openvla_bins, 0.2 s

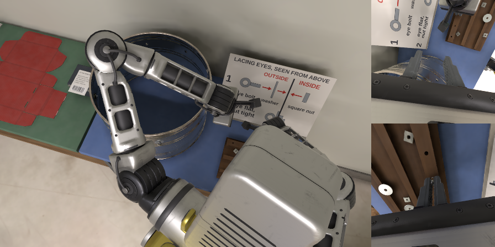R 291 98 1127, -1 40 91, 28 -88 39, 6. L 144 -39 906, 28 11 95, -24 97 -4, 43. Base. Camera 1117, 1 -41 -91

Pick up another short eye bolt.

128 121 115 138 118 136 1 128 128 128 128 128 128 99 128 128 128
